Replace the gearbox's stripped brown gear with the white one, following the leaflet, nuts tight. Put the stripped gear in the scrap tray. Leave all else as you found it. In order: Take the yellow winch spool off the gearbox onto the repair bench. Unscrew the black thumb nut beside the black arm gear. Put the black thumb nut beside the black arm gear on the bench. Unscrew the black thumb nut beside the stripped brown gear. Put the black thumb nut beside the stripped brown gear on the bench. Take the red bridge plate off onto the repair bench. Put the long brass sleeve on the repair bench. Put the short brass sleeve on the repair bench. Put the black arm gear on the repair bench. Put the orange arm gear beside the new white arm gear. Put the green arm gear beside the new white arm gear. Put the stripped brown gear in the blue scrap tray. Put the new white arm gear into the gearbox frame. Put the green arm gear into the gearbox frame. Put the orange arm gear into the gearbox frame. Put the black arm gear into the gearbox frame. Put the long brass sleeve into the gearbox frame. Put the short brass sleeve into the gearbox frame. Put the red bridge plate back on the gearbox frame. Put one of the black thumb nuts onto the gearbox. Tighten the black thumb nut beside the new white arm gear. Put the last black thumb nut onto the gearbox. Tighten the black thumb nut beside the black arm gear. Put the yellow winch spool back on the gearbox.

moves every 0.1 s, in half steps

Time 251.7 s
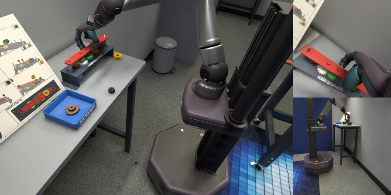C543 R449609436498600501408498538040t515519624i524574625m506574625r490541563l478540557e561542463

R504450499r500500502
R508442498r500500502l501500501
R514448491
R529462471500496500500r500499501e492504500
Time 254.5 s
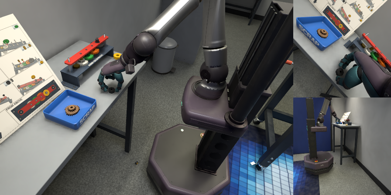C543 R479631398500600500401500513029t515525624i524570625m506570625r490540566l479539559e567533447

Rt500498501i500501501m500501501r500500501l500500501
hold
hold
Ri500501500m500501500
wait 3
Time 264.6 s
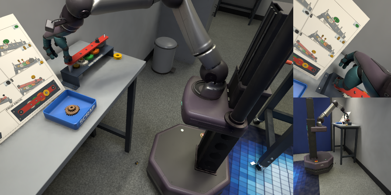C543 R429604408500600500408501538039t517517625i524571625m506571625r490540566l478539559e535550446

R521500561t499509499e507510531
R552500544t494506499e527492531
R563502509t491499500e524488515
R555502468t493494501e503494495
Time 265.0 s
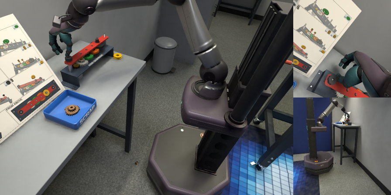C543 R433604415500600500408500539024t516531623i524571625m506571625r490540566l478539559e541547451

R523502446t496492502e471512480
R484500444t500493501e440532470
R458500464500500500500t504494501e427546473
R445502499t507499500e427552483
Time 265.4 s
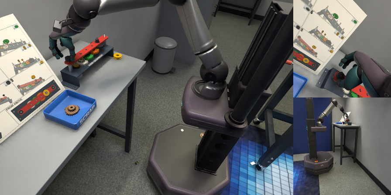C543 R433604407500600500408500538039t509516624i524571625m506571625r490540566l478539559e538547447

R456502534t507505500e449544502
R485502563t504508500e478528521
R521500561t500509499e507508531
R552500544t494508499e527492531
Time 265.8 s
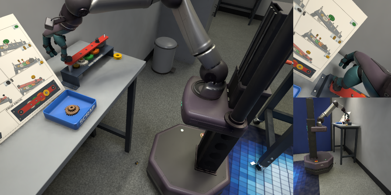C543 R428604412500600500408500539031t525525624i524571625m506571625r490540566l478539559e536550449

R564502511t490501500
R555504468t491494501
R523502446t495491502
R486502442t498490502
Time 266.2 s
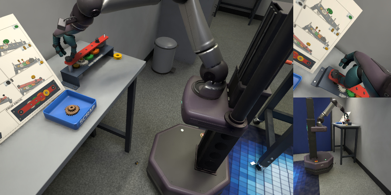C543 R436605412500600500408500539028t509528623i524571625m506571625r490540566l478539559e542546449

R458502464t503492502
R444502497t507498501e427554485
R456502534t508504500e448548505
R484502561t505509499e477532525
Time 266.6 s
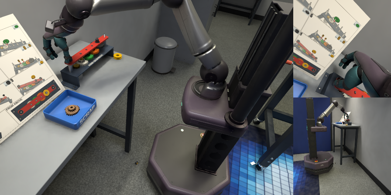C543 R429605408500600500408501538042t516514625i524571625m506571625r490540566l478539559e534550446

R521500563t501510499
R553500546t495510499
R562500516t490506499
R556504474t488495501
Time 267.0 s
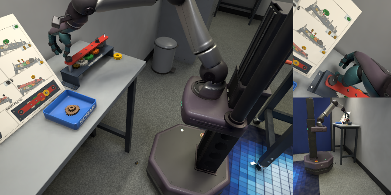C543 R433604415500600500408500540021t521535622i524571625m506571625r490540566l478539559e540547450

R537504453t490489502
R520502459t494486502
Rt500487502
Rt503492501
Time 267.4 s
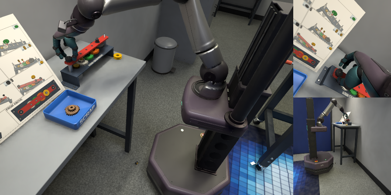C543 R437605409500600500408500539033t510523624i524571625m506571625r490540566l478539559e542545448

R504500501t504499501
Rt504502500
R500500500
R481500490t502502500
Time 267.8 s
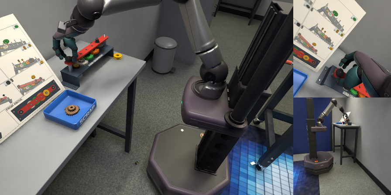C543 R437605409500600500408500539034t514522624i524571625m506571625r490540566l478539559e542545448

R461502482e431546484
R446502495e426554487
R445502522t500502500e434554497
R472502551t500504500e464538516
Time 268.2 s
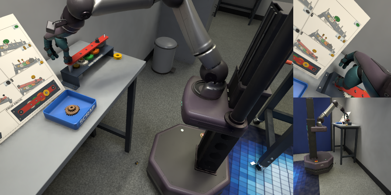C543 R429605407500600500408500539036t517520625i524571625m506571625r490540566l478539559e535550446

R505500564
R540500553t496503499
R563500526t494499499
R560500483t495496500
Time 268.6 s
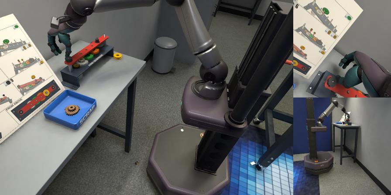C543 R432605416500600500408500539029t515527624i524571625m506571625r490540566l478539559e540548451

R541500453t499496500
R502500442t501497501e454524477
R469500449
R447500482t505500501
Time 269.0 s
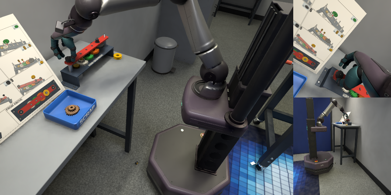C543 R434605408500600500408500539037t511519625i524571625m506571625r490540566l478539559e539547448

R444502518t505504500
R467502556t503507499
R497502574t500506499e490522533
R542498563e523500540
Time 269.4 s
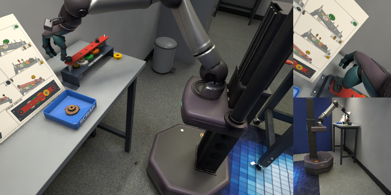C543 R427605413500600500408500539031t520525624i524571625m506571625r490540566l478539559e535550448

R572500530500498502500t496500500e538486533
R569500477500484502500t498498500
R547504443500464500500
R523506446500428498500e482540549
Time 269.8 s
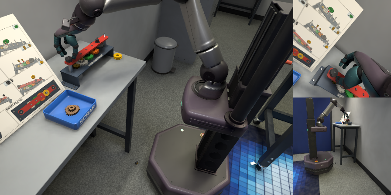C543 R437605413500600500405500531032t516524624i524571625m506571625r490540566l478539559e544546452

R511506467500396498500e469576588
R507502492498374500500e454612612
R503498504498370502500e440636603
R501496506496402503500
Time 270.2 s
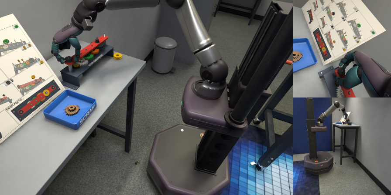C543 R438606408501600501405501469032t516523624i524571625m506571625r490540566l478539559e541558467

R501498506496444503500
hold
hold
hold
